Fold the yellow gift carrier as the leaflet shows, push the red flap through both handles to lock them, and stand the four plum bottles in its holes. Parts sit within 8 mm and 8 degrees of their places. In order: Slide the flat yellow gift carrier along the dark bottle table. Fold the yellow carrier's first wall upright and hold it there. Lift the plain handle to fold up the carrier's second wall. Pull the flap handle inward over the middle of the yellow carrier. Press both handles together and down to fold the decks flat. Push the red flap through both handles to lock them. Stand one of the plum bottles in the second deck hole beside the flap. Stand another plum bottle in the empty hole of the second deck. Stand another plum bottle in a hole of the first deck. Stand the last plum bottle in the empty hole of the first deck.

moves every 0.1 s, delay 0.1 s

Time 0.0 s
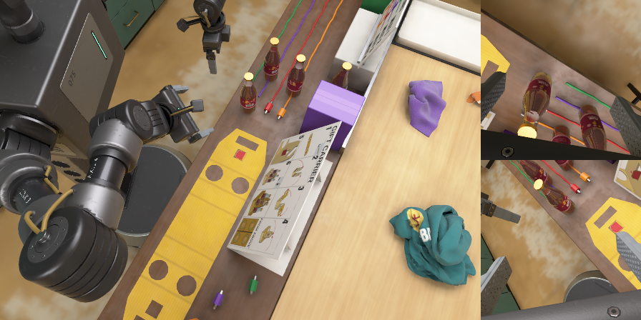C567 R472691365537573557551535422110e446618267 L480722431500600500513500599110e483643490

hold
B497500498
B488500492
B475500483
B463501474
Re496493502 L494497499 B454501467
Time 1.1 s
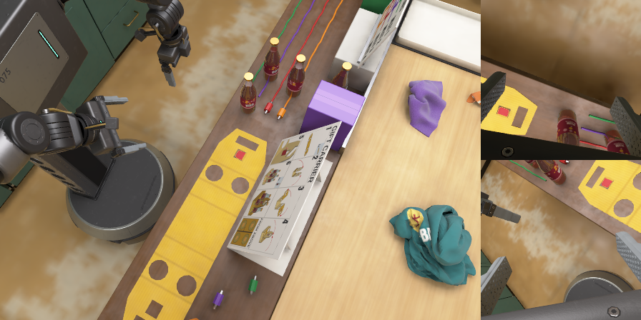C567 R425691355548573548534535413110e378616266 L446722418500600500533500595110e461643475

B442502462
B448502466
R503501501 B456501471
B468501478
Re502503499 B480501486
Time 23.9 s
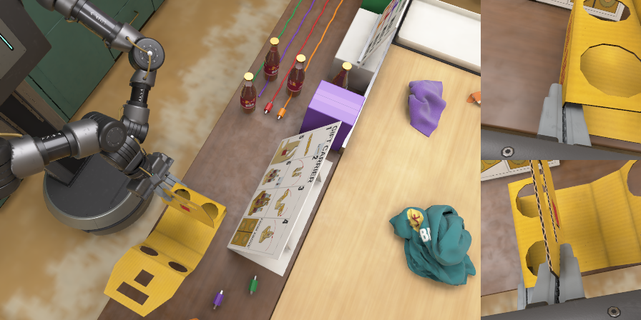C567 R448743323541586470455491411001e382649310 L454775340577550461455501411001e425722432

R501487502502500499500
R502480504503500499500
R504479507
R504482509502500499500
R504486508
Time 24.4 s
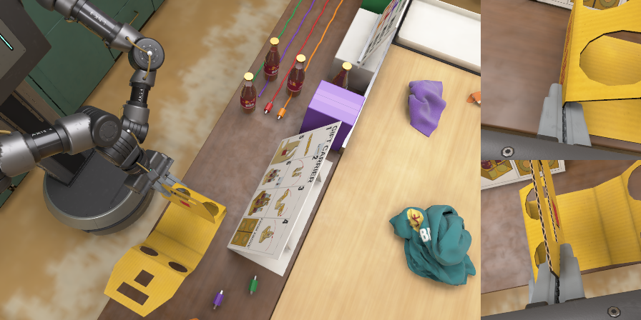C567 R449735325543586473455495411001e381644308 L454775340577550461455500411001e425722432

R503491506
R502496503
R501498502
hold
hold
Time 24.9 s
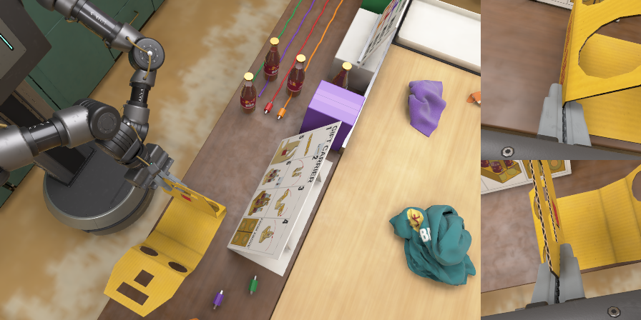C567 R451731327543586474454496411001e381642310 L454775340577550461455500411001e425722432

R500500500501500500540
R500500500501500500540
R500500500500500500540
R500500500500500500540
R500499500500500500540
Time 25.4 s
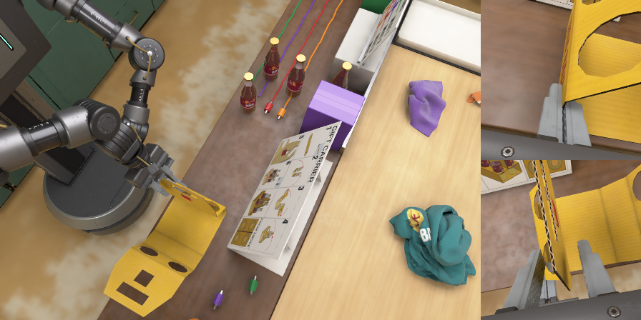C567 R451731327543586474454496411043e380642310 L454775340577550461455500411001e425722432

R500499500500500500540
R500500500500500500540
R500500500500500500531
hold
hold
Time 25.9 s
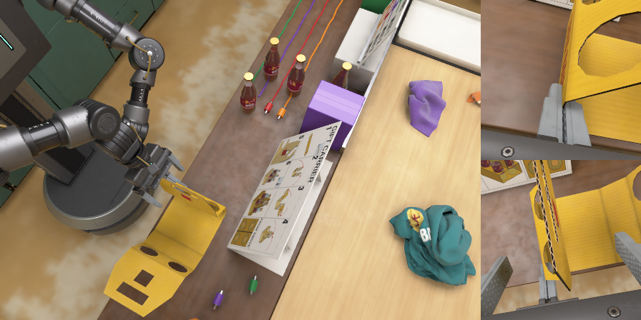C567 R451731327543586474454497411110e380642310 L454775340577550461454500411001e425722432

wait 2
R499500500
R495496503
R489489506
R480483508
R472480509
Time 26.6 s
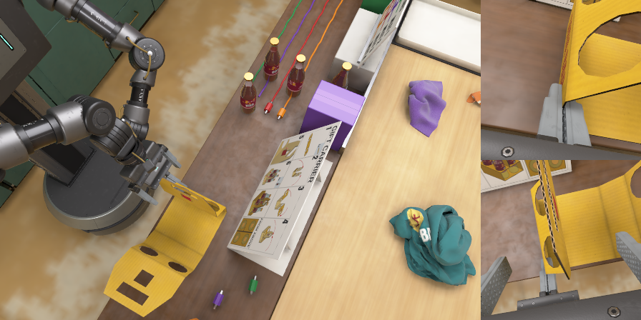C567 R447728329543586474454497411110e380640309 L454775340577550461454500411001e425722432

R469490496503497497500e483484474
R469507477506493493500
R468520462509491490500
R466526457510490489500
R466526459510490489500
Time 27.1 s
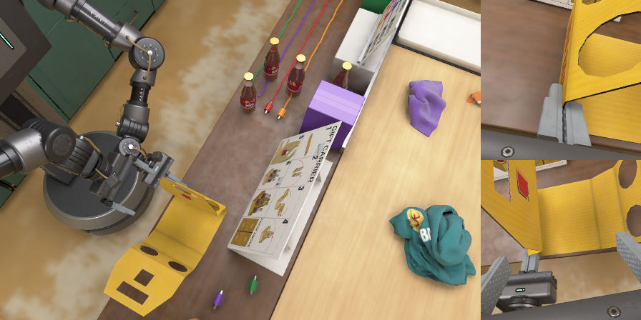C567 R429730318557581490466512407110e362641280 L454775340577550461454500411001e425722432

R465527461511490488500
R466526462511489488500e411555434
R466525460511489487500e405552450
R471522460511489487500
R477517461510490487500
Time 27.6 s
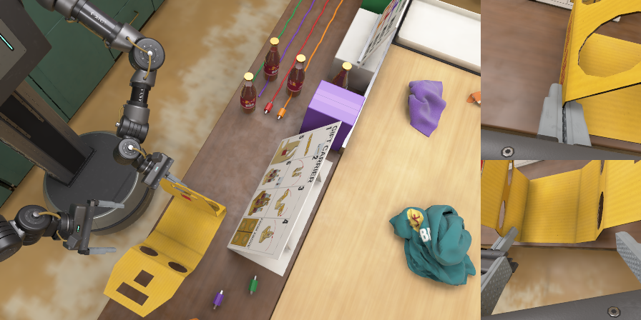C567 R413743299571569514487533407110e326663253 L454775340577550461454500411001e425722433

R495510468506493491500
R516502477
R530494488
R532490496500500500500
R526484505e523491505
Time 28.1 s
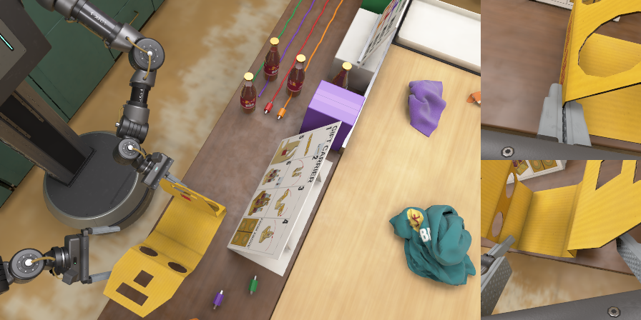C567 R417745287576560525498541409110e312671249 L454775340577550461454500411001e425722432

R519479515e519486504
R516478524e520487505
R517479531e524489507
R519481535e526491509
R519483537e530490511 Le500500500
